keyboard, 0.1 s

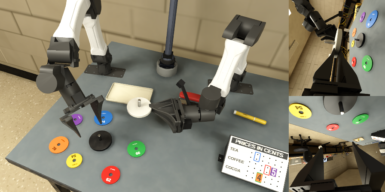R -181 587 418, 48 68 -55, 76 -1 66, 75. L 24 568 489, -99 -1 -10, -1 100 0, 12. Camera 711, 0 72 69, 100 1 0

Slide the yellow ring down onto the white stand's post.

R> a18 f10 s11 x1 L> x10
